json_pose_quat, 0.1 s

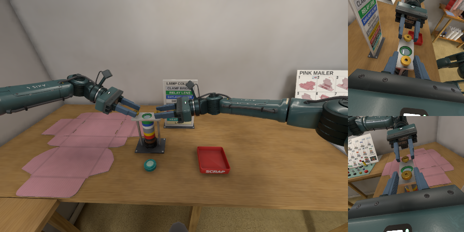R 534 73 186, 0 98 -18, 100 0 0, 39. L 536 165 191, -2 -89 -46, -100 3 0, 39. Base. Camera 118 2 451, 83 2 -56, 3 -100 0
{"right": {"position": [0.534, 0.073, 0.186], "rotation": [0.451, -0.543, -0.543, -0.454], "gripper": 0.039}, "left": {"position": [0.536, 0.165, 0.191], "rotation": [0.371, 0.596, -0.613, 0.362], "gripper": 0.039}, "base": [0.000, 0.000, 0.000]}

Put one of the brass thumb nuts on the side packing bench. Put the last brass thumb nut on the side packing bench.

{"right": {"position": [0.533, 0.078, 0.189], "rotation": [0.384, -0.595, -0.585, -0.394]}, "left": {"position": [0.535, 0.165, 0.191], "rotation": [0.372, 0.595, -0.613, 0.364]}}
